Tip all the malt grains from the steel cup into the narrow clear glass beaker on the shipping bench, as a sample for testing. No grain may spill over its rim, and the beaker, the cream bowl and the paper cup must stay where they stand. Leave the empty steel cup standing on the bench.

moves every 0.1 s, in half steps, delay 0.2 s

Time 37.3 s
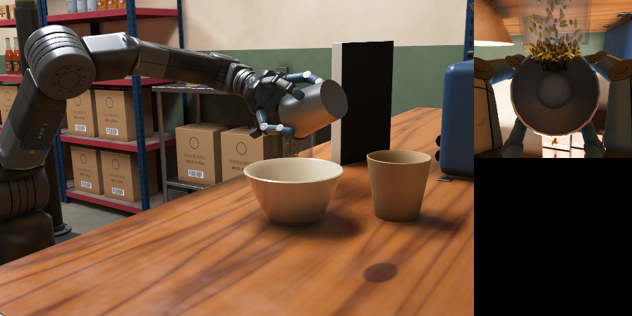C513 R532533492565527429564431534087t500447646i552502646m500551647r452501646e422506476

R496500505492500493500
R496500505492500493500
R497500503494500494500
R497500503494500494500
hold
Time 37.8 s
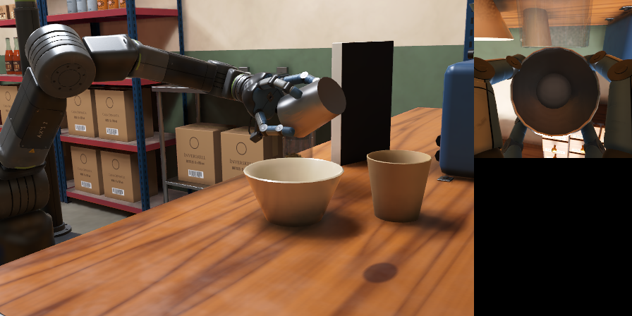C513 R531532492567520428561430538087t500447646i552502646m500551647r452501646e422505478

hold
R500500500
hold
hold
hold
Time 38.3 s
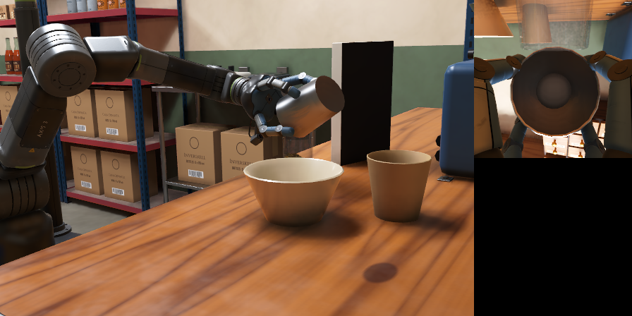C513 R531532493567516428559430539087t500447646i552502646m500551647r452501646e422505478

R500494500504498501500
R503488499510496503500
R506480494522494505500
R512472489536494507500
R519468485554494502500e489512461
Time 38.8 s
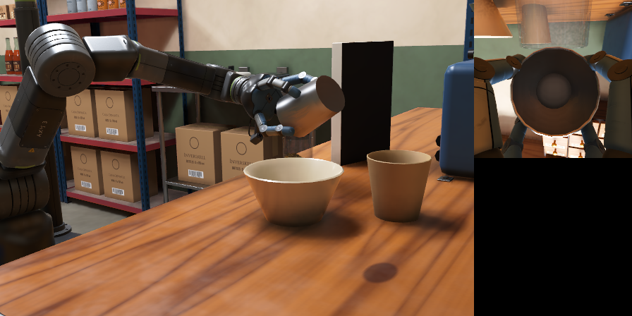C513 R531532493568517428559429539087t500447646i552502646m500551647r452501646e421505478

R529466480568498496500e500522454
R538470472581504490500e511534451
R546476468587510483500e520540456
R550486468591518478500e528544463
R550494468591526476500
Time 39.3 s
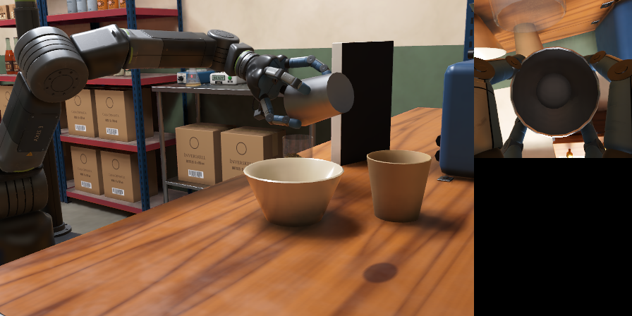C513 R535527490569541440559420513087t500448646i552502646m500551647r452501646e420507471

R551500470591532476500
R549506471591538478500
R548512475588542480500
R547516477586546481500
R546520481586550481500
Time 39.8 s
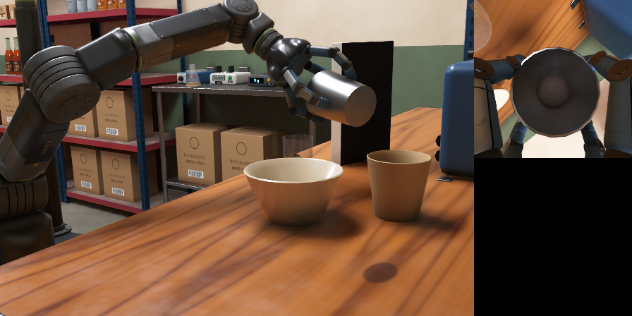C513 R545526485569561461543422454087t500448646i552502646m500551647r452501646e426515465

R543522484583552482500
R542524488582556486500e538538506
R538526491581558488500
R539528496581560490500
R537532497579560489500
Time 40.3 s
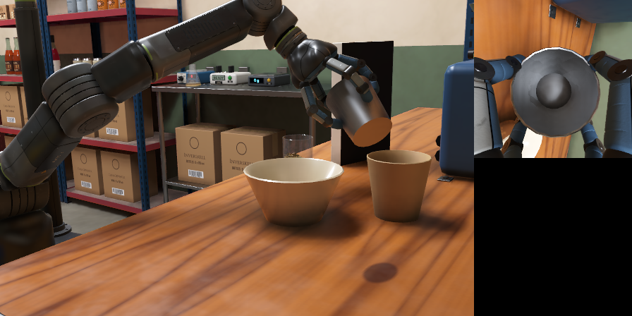C513 R553530481567571477512460409087t500448646i552502646m500551647r452501646e433522465

R535534501576562491500
R531536501576564491500
R529538503572564491500
R524542503567560494500
R521546507554550496500
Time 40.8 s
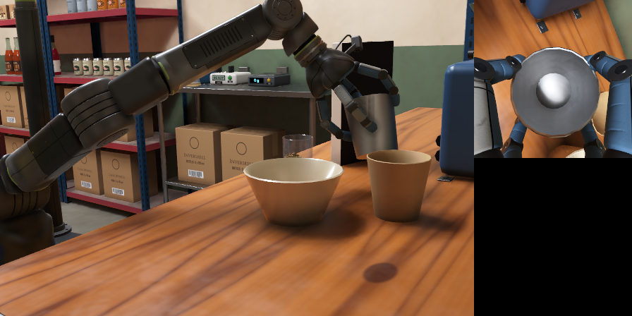C513 R561536481565575490471512405087t500448646i552502646m500551647r452501646e440528467

R517550505540540500500
R511550504525526501500
R508546502513514504500
R503538499
R501528498
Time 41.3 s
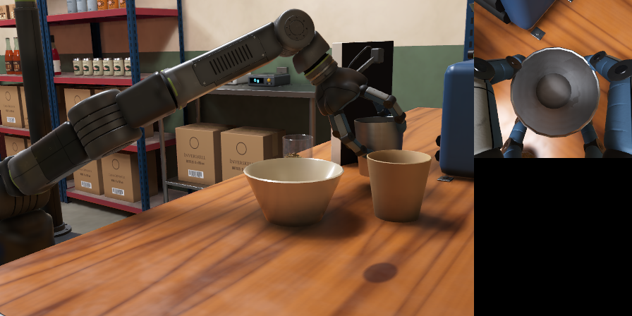C513 R565545482564576495444543429087t500448646i552502646m500551647r452501646e442533467

R500518500
R500512500
hold
hold
hold
